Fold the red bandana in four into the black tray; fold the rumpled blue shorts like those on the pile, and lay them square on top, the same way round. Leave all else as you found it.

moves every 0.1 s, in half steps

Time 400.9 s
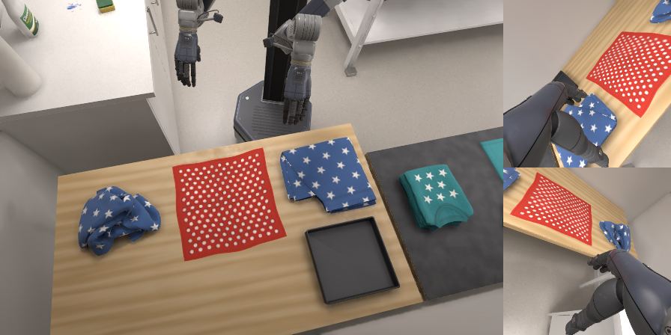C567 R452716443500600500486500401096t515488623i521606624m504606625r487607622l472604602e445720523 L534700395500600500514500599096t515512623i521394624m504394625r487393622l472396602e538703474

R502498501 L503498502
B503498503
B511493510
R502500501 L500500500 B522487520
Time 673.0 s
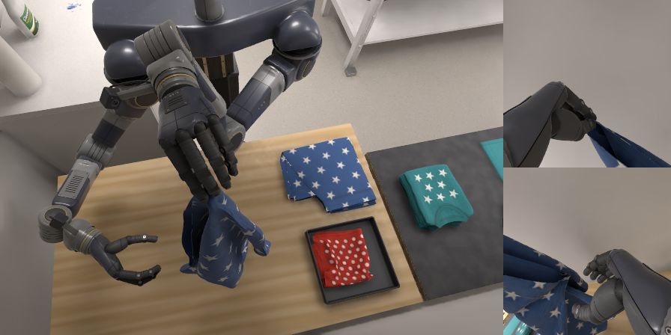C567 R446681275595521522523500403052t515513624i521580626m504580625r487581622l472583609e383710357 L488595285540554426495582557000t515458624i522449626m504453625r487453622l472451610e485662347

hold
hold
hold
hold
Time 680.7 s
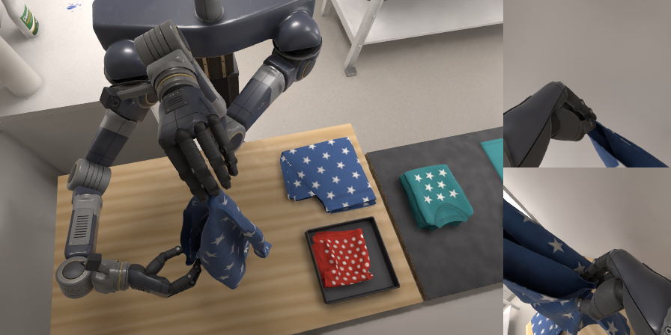C567 R469680273572531562566500425025t515525624i521565625m504565625r487564622l472568609e391695329 L488595285540554426495582557000t515458624i522449626m504453625r487453622l472451610e485662347

Ri500495500m500495500r500494500l500495500
Rt500504500i500495500m500495500r500494500l500495500
Rt500504500i500495500m500495500r500494500l500495500
Rt500504500i500495500m500495500r500494500l500495500
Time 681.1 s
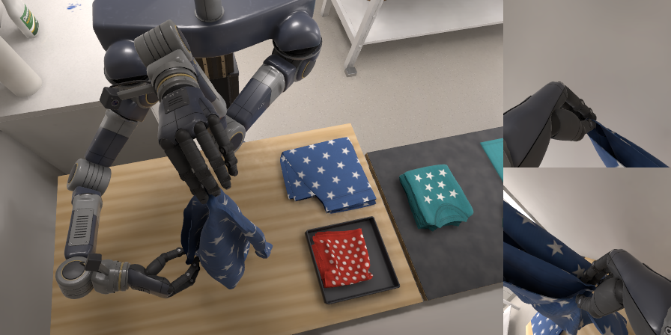C567 R469680273572531562566500424014t515530624i521559626m504559625r487556622l472561609e391695329 L488595285540554426495582557000t515458624i522449626m504453625r487453622l472451610e485662347

Rt500505500i500494500m500495500r500494499l501495500
Rt499505500i500494500m500495500r500494499l501495500
Rt499505500i500494500m500495500r500494500l500495500
Rt500505500i500494499m500495500l500495500
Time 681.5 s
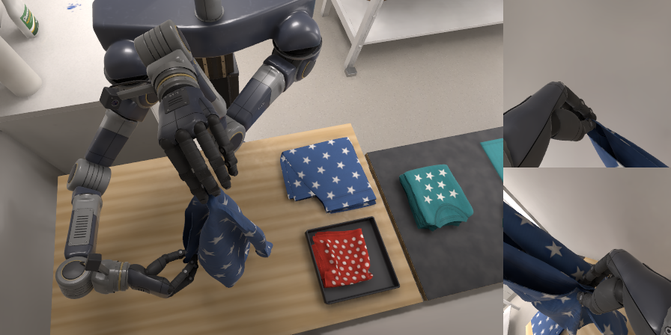C567 R469680273572531562566500424003t515535625i521552626m504552625r487549622l472555609e391695329 L488595285540554426495582557000t515458624i522449626m504453625r487453622l472451610e485662347

Rt500506500i500494499m500494500l500495500
Rt500507499l500496500
Rt501511497i499494498m501496498
Rt503527489i498485494m501492495
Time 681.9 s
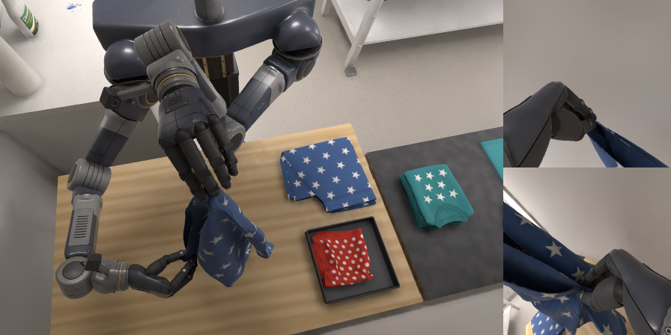C567 R469680273572531562566500424000t515535626i521551626m503549627r487547622l472550609e391695329 L488595285540554426495582557000t515458624i522449626m504453625r487453622l472451610e485662347

Rt505540479i497477489m502488493
Rt506544475i497474487m502487492
Rm503488493
hold
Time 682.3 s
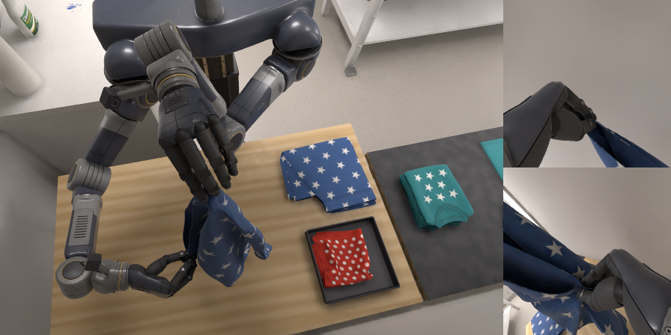C567 R469680273572531562566500424000t516537625i522551626m503548625r487547622l472549609e391695329 L488595285540554426495582557000t515458624i522449626m504453625r487453622l472451610e485662347

hold
Rm501488493
hold
hold
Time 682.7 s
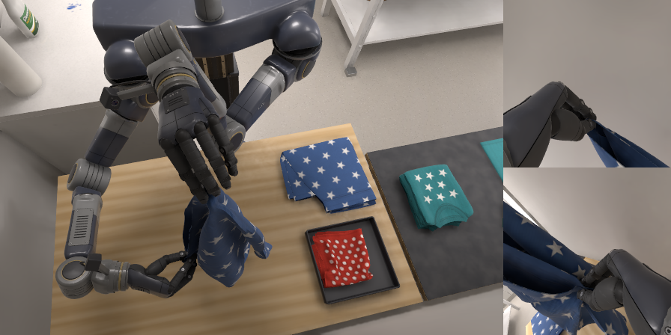C567 R469680273572531562566500424000t516537625i522551626m504548625r487547622l472549609e391695329 L488595285540554426495582557000t515458624i522449626m504453625r487453622l472451610e485662347

hold
hold
hold
hold
hold
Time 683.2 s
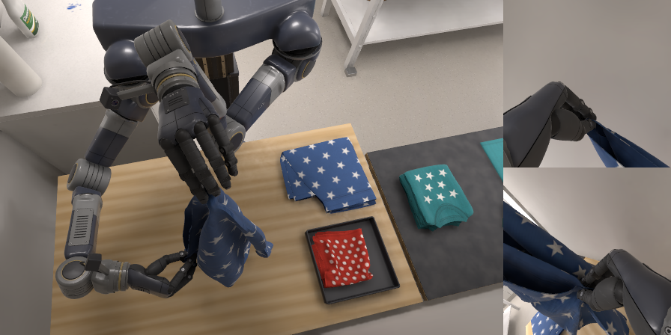C567 R469680273572531562566500424000t516537625i522551626m504548625r487547622l472549609e391695329 L488595285540554426495582557000t515458624i522449626m504453625r487453622l472451610e485662347

hold
hold
R495496504497500501500 L504498505500502500500
R486492504495502502500 L506498506
R475484504490504501500 L509500508500504500500
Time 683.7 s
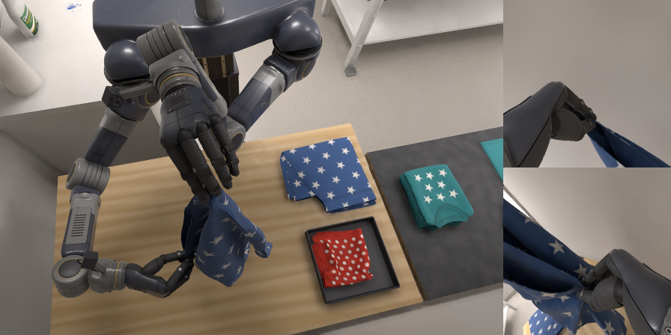C567 R467679273572532561565499424000t516537625i522551626m504548625r487547622l472549609e390694329 L488595285540554426495582558000t515458624i522449626m504453625r487453622l472451610e485662347

R468480505485504503500e478488511 L511500509501506503500
R458476506481506505500 L514500508501506503500
R450470507478508506500 L517502510501506503500
R449468506478508506500 L519504511503508504500
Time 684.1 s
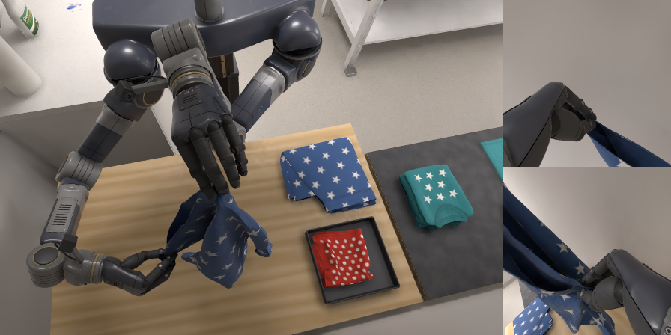C567 R456674273574544551561489421000t516537625i522551626m504548625r487547622l472549609e385692333 L491596286535556425497581559000t515458624i522449626m504453625r487453622l472451610e486663346

R451468505477508508500 L519504511503510504500
R453466506475508509500 L520506509503510504500
R456464505475508509500 L520508509503508504500
R462464506475510509500e473480515 L520508509503510504500
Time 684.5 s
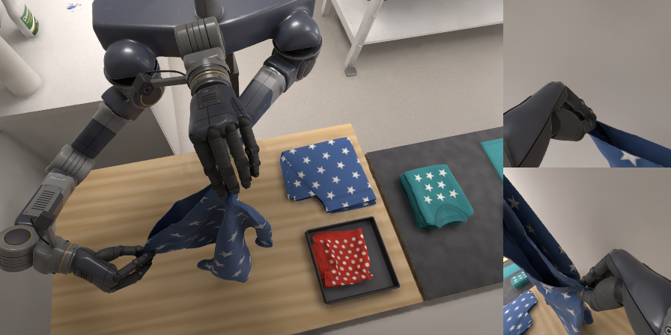C567 R446667273573557537557478421000t516537625i522551626m504548625r487547622l472549609e379689336 L494598287527559424499580561000t515458624i522449626m504453625r487453622l472451610e486664346

R467464506475510509500 L522508510503510504500
R469464506475508511500 L525510509504510505500e495504504
R471464507475508511500 L525512509504510505500e495502504
R475466507475510511500 L522516510504510505500e504508497
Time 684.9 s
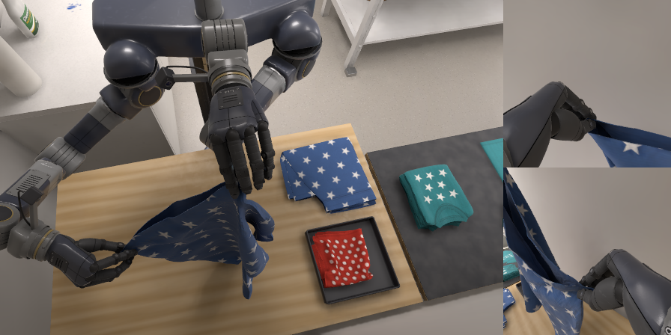C567 R439660273570568520553468422000t516537625i522551626m504548625r487547622l472549609e374685339 L499601289519562424501578563000t515458624i522449626m504453625r487453622l472451610e486665346

R478466506475510511500 L522516510504508505500e504508497
R480466507476510510500 L525516509504510505500
R480464507476512510500 L525518509503510504500
R483464506475512511500 L523520508503510504500
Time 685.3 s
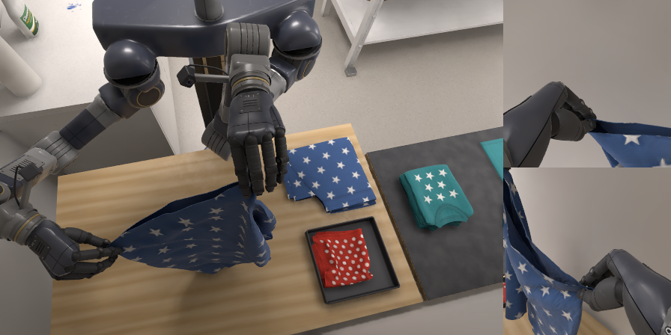C567 R434653273565576500550458424000t516537625i522551626m504548625r487547622l472549609e371682343 L503605290512564424504576565000t515458624i522449626m504453625r487453622l472451610e487667346

R485462506475512511500 L520520509504510505500
R485462506477512512500 L518520508504508505500
R487460507477512512500 L517522507504508505500
R488458505476512510500e486480513 L515524506504508505500
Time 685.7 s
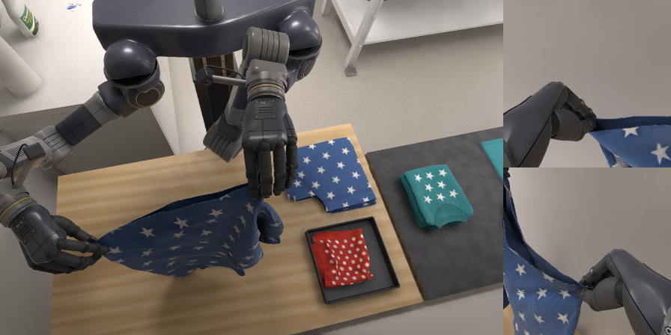C567 R430646273558579483547450428000t516537625i522551626m504548625r487547622l472549609e368679345 L506610291505566425505574567000t515458624i522449626m504453625r487453622l472451610e487668346

R490456506476514510500 L515524506504508505500
R490454506478514511500 L514526508503508504500
R492450507478514511500 L515528506503508504500
R494450506478516511500 L515530506504508505500
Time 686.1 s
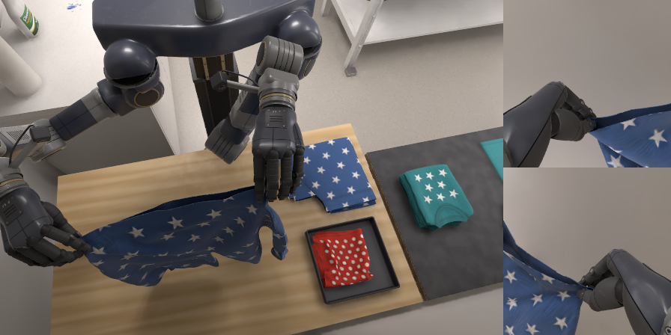C567 R427635272548579461544440433000t516537625i522551626m504548625r487547622l472549609e365674347 L508617291498568427507573568000t515458624i522449626m504453625r487453622l472451610e488671346

R495450504478516511500 L512530507504508505500
R495454504481514510500 L509528505503508504500
R497460505483512506500 L507524504503506504500
R500470504488508505500e495480504 L505518503
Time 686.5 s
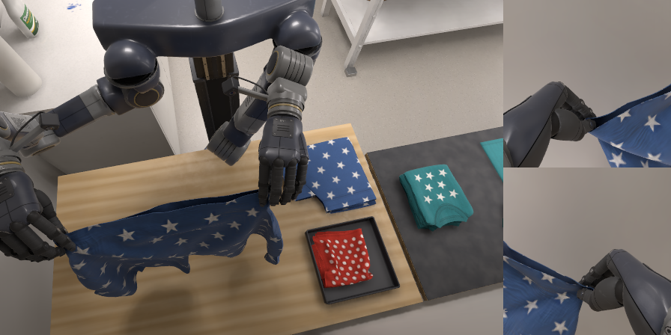C567 R426626272539575446541434437000t516537625i522551626m504548625r487547622l472549609e364669348 L510623292492570429508571570000t515458624i522449626m504453625r487453622l472451610e489675346

R500480504492506502500e493486508 L504510505502502501500
R500488504e499492502
L503500504
hold
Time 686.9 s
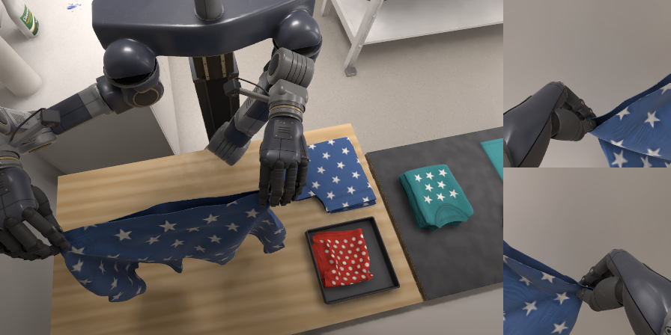C567 R425624272537574444540433438000t516537625i522551626m504548625r487547622l472549609e363666349 L510624292492571430509571570000t515458624i522449626m504453625r487453622l472451610e489676347

hold
hold
hold
hold
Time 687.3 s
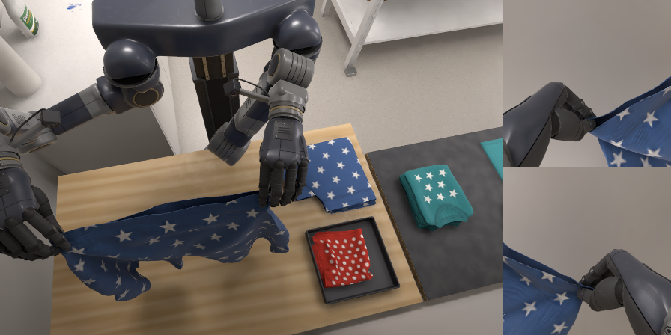C567 R425624272537574444540433438000t516537625i522551626m504548625r487547622l472549609e363667349 L510624292492571430509571570000t515458624i522449626m504453625r487453622l472451610e489676347

R503498504
hold
hold
hold
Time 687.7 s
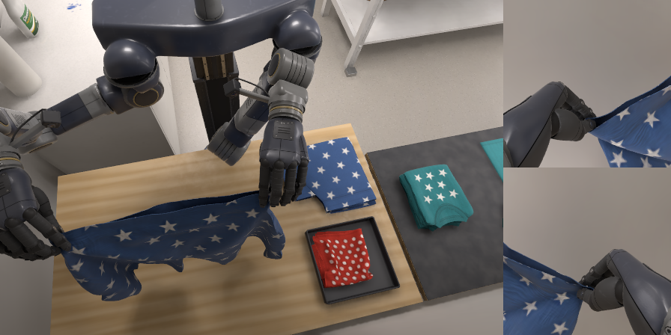C567 R425625272537574444540433438000t516537625i522551626m504548625r487547622l472549609e363667349 L510624292492571430509571570000t515458624i522449626m504453625r487453622l472451610e489676347

hold
hold
hold
hold
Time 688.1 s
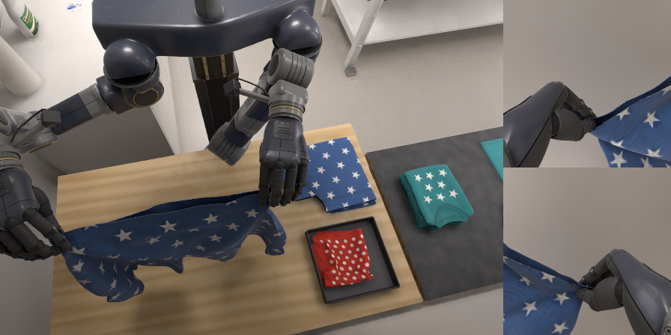C567 R425625272537574444540433438000t516537625i522551626m504548625r487547622l472549609e363667349 L510624292492571430509571570000t515458624i522449626m504453625r487453622l472451610e489676347

hold
hold
hold
hold
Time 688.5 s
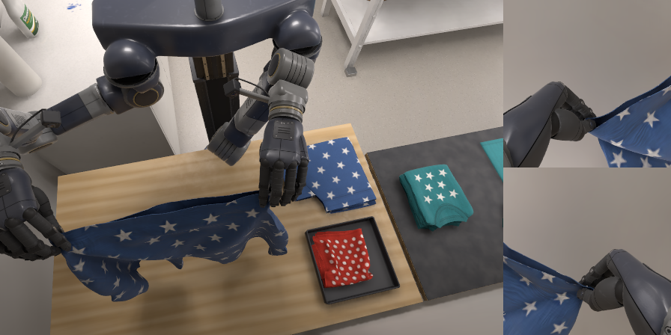C567 R425625272537574444540433438000t516537625i522551626m504548625r487547622l472549609e363667349 L510624292492571430509571570000t515458624i522449626m504453625r487453622l472451610e489676347

hold
hold
hold
hold
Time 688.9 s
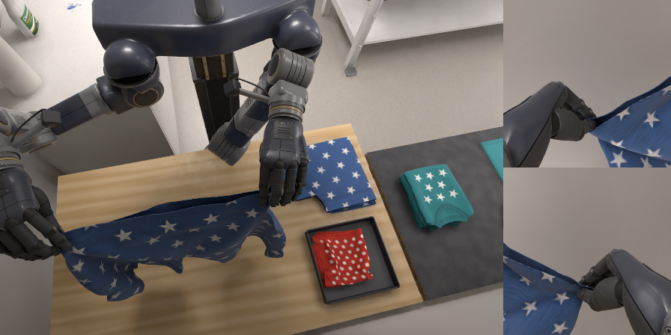C567 R425625272537574444540433438000t516537625i522551626m504548625r487547622l472549609e363667349 L510624292492571430509571570000t515458624i522449626m504453625r487453622l472451610e489676347

hold
hold
hold
hold
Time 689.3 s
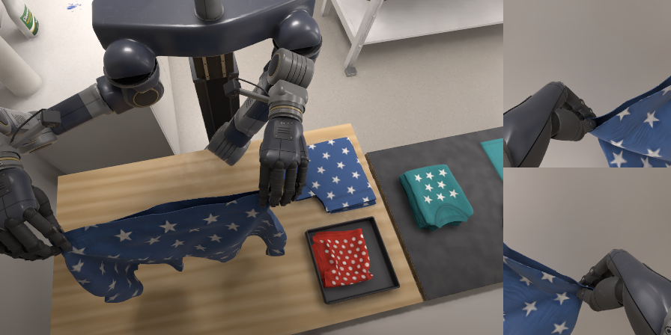C567 R425625272537574444540433438000t516537625i522551626m504548625r487547622l472549609e363667349 L510624292492571430509571570000t515458624i522449626m504453625r487453622l472451610e489676347

hold
hold
hold
hold
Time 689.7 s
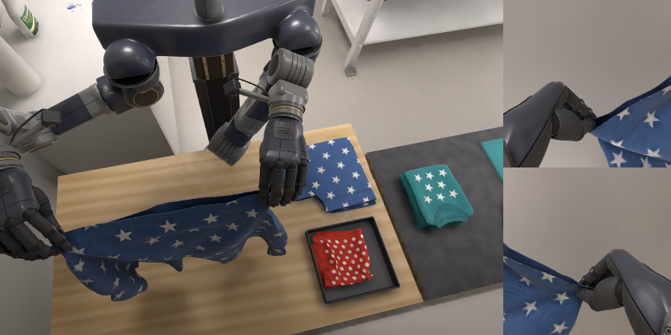C567 R425625272537574444540433438000t516537625i522551626m504548625r487547622l472549609e363667349 L510624292492571430509571570000t515458624i522449626m504453625r487453622l472451610e489676347

hold
hold
hold
hold
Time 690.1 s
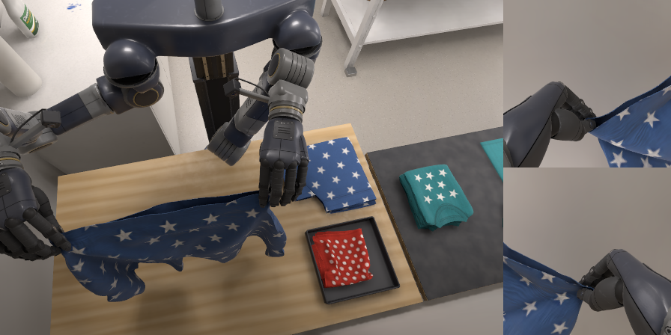C567 R425625272537574444540433438000t516537625i522551626m504548625r487547622l472549609e363667349 L510624292492571430509571570000t515458624i522449626m504453625r487453622l472451610e489676347

hold
hold
hold
hold
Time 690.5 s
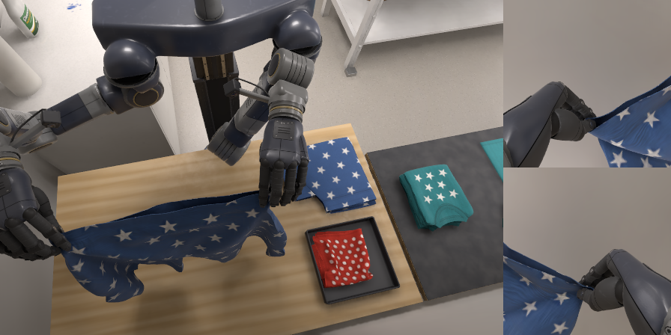C567 R425625272537574444540433438000t516537625i522551626m504548625r487547622l472549609e363667349 L510624292492571430509571570000t515458624i522449626m504453625r487453622l472451610e489676347

hold
hold
hold
hold
hold
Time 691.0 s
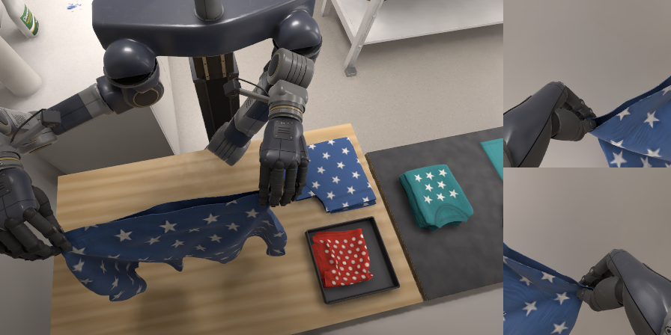C567 R425625272537574444540433438000t516537625i522552626m504548625r487547622l472549609e363667349 L510624292492571430509571570000t515458624i522449626m504453625r487453622l472451610e489676347

hold
hold
R502498501 L503498502 B499500500
R503498499 L503498499 B498500500
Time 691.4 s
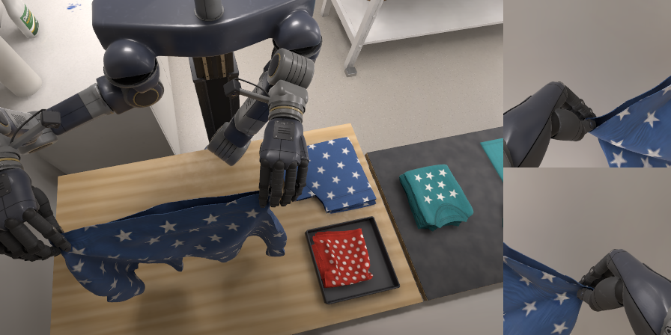C567 R425625272537574444540433438000t516537625i522552626m504548625r487547622l472549609e363667349 L510624291492571430509571570000t515458624i522449626m504453625r487453622l472451610e489676347

R504496497 L504498497 B496500500
R505496496 L505498496 B495500500
R503498495 L506498494 B495500500
R504498493 L505498491 B494500500
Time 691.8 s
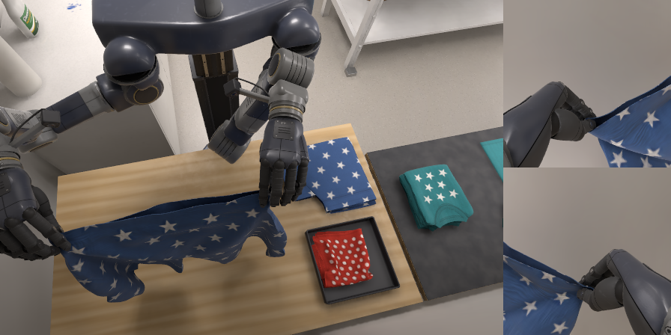C567 R425624272537574444540433438000t516537625i522552626m504548625r487547622l472549609e363666350 L510624292492571430509571570000t515458624i522449626m504453625r487453622l472451610e489676348

R505498487 L504500489 B493500500
R506498485 L507498488 B491500500
R507496488 L507496488 B491500500
R507496488 L508496486 B490500500
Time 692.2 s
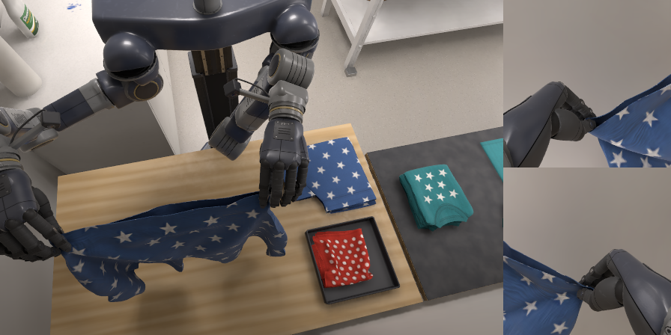C567 R426624272537574444540433438000t516537625i522552626m504548625r487547622l472549609e364666351 L510624291492571430509571570000t515458624i522449626m504453625r487453622l472451610e489676351

R507496483 L507498483 B489500500
R506498481 L506500481 B488500500
R506498481 L506498481e502498497 B488500500
R507498479 L507498479e502496497 B487500500
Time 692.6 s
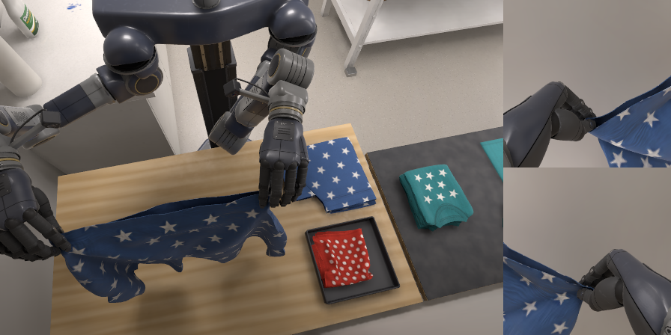C567 R425625272537574444540433438000t516537625i522552626m504548625r487547622l472549609e364665353 L510624291492571430509571570000t515458624i522449626m504453625r487453622l472451610e489676355

R508496477 L508498477 B486500500
R508496477e507488488 L509498475 B485500500
R507496474 L509498475 B485500500
R509498475 L509496475 B485500500
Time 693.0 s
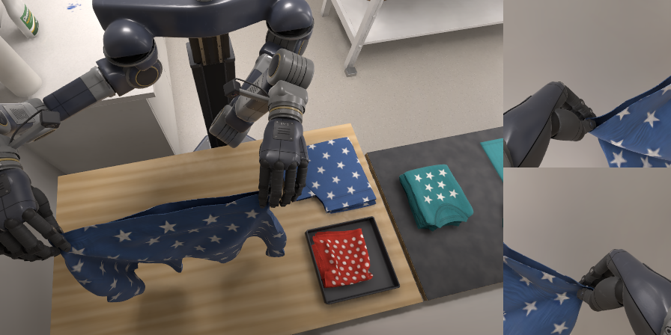C567 R425624272537574444540433438000t516537625i522552626m504548625r487547622l472549609e365663356 L510624291492571430509571570000t515458624i522449626m504453625r487453622l472451610e490675360

R510498474 L510498474 B484500501
R508498470 L509498471 B484500500
R508496473 L508498473 B484500500
R508496473 L510498474 B483500500
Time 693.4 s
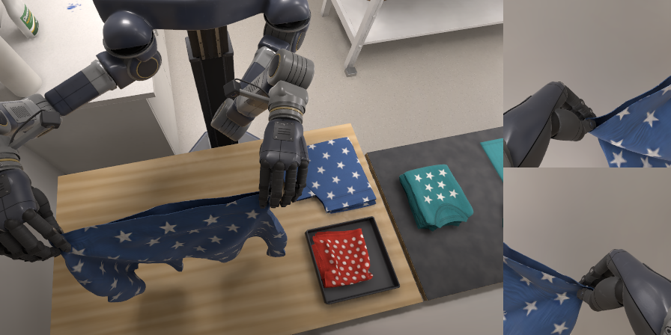C567 R426625272537574444540433438000t516538625i522552626m504548625r487547622l472549609e366662358 L510624291492571430509571570000t515458624i522449626m504453625r487453622l472451610e490674365

R509498471 L511498472 B483500500
R510496474 L508496473 B483500500
R508496473 L508498473 B483500500
R509498471 L509500471 B483500500
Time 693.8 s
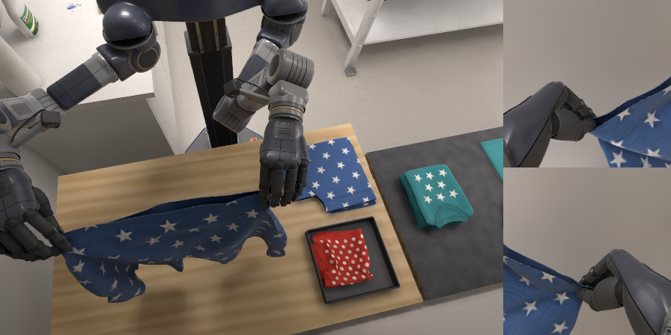C567 R426625272537574444540433438000t516538625i522552626m504548625r487547622l472549609e368661361 L510624291492571430509571570000t515458624i522449626m504453625r487453622l472451610e491673370

R509498471e516488484 L509498471e508490493 B483500500
R509496471 L509498471e506486494 B483500500
R508496473 L510496474e511490492 B483500500
R507498474 L509496475e514492492 B484500500
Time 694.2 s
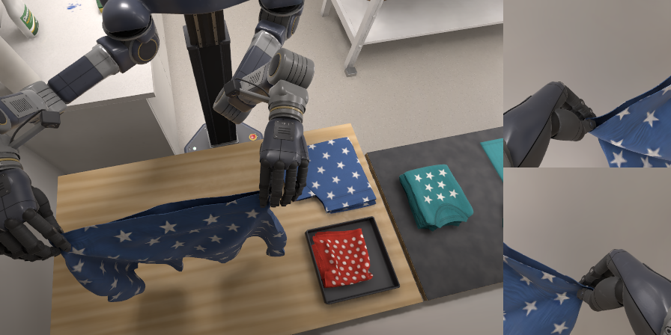C567 R425625272537574444541433438000t516538625i522552626m504548625r487547622l472549609e370658365 L510624292492571430509571570000t515458624i522449626m504453625r487453622l472451610e492671376

R509498475 L507498474 B484500501
R510496474 L508500473 B485500501
R509496475 L510498474 B485500500
R507496476 L509496475 B486500499
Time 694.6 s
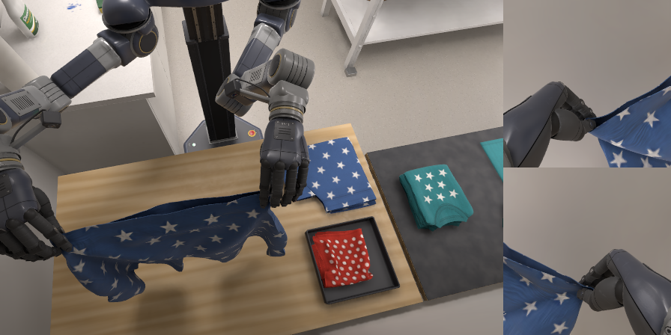C567 R426625272537574444541433438000t516538625i522552626m504548625r487547622l472549609e372657368 L510624291492571430509571570000t515458624i522449626m504453625r487453622l472451610e493669381

R506496478 L507498479 B486500500
R507496479 L506498481 B487500500
R508498482 L508498482 B487500500
R508498482 L508498482 B488500500
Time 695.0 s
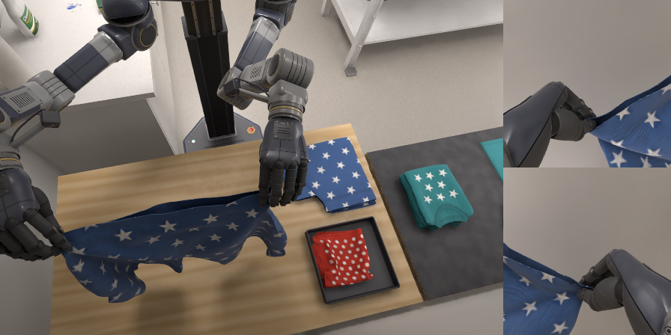C567 R425625272537574444541433438000t516538625i522552626m504548625r487547622l472549609e375655371 L510625292492571430509571570000t515458624i522449626m504453625r487453622l472451610e494667386

R507496483 L507498483 B489500501
R506496485 L506498485 B490500500
R505498487 L508498486 B491500500
R504498489 L507498488 B492500500
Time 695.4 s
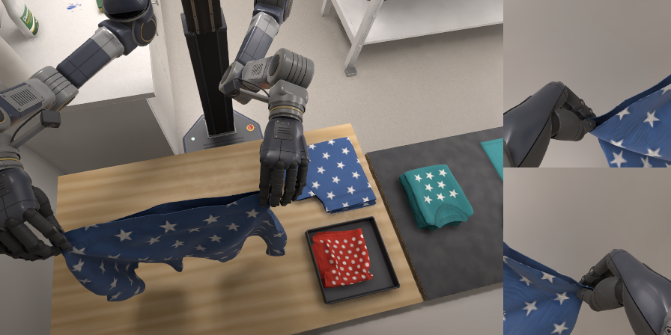C567 R426625272537574444541433438000t516538625i522552626m504548625r487547622l472549609e378654373 L510624292492571430509571570000t515458624i522449626m504453625r487453622l472451610e495666389

R506496490 L506498490 B493500500
R505496491 L505498491 B493500500
R505496496 L503496495 B494500500
R504498497 L504496497 B496500500
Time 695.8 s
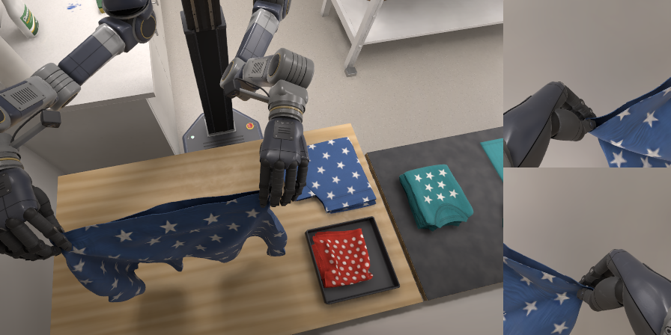C567 R426624272537574444541433438000t516538625i522552626m504548625r487547622l472549609e379653374 L510624292492571430509571570000t515458624i522449626m504453625r487453622l472451610e496664392

R503496499 L503498499 B497500500
R504498497 L504500497
B499500500
hold
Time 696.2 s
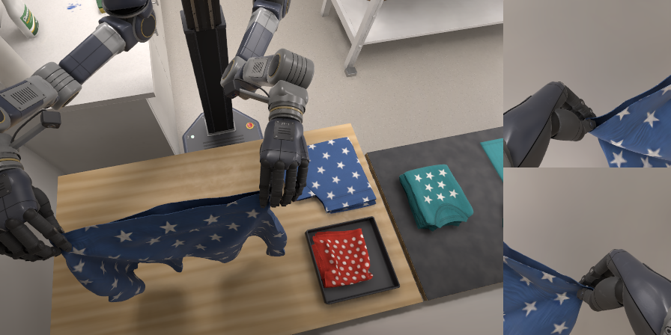C567 R426625272537574444540433438000t516538625i522552626m504548625r487547622l472549609e380652375 L510624291492571430509571570000t515458624i522449626m504453625r487453622l472451610e496664392

hold
L502498505
hold
hold
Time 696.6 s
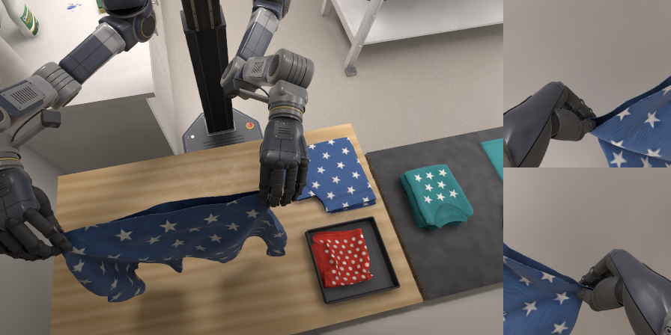C567 R426625272537574444540433438000t516538625i522552626m504548625r487547622l472549609e380652375 L510624292492571430509571570000t515458624i522449626m504453625r487453622l472451610e496664392

R503498504
hold
hold
hold
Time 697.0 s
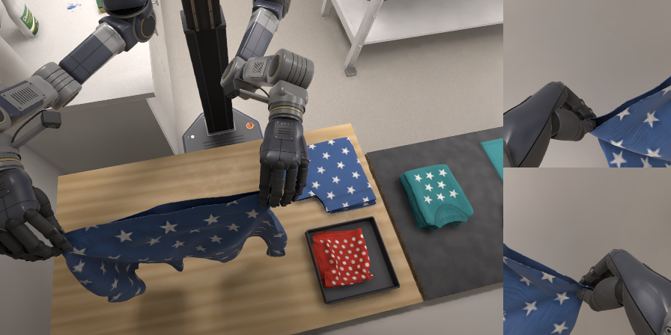C567 R426625272537574444540433438000t516538625i522552626m504548625r487547622l472549609e380652375 L510625291492571430509571570000t515458624i522449626m504453625r487453622l472451610e496664392

hold
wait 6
R505498498498500499500 L505498498
R509498491497500498500 L512498491497500501500
R517500482493502496500 L518502480495498502500
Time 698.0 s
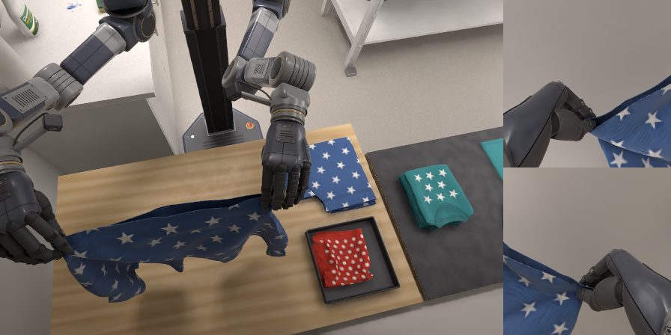C567 R427625270538573443540431439000t516538625i522552626m504548625r487547622l472549609e381653374 L511625290492570429508572569000t515458624i522449626m504453625r487453622l472451610e497664392

R521504471490504494500 L526504471492498502500
R525510464488504493500 L529510464490498501500
R528514458488504493500 L532514459488496500500
R530522459488504493500 L532522459490496501500
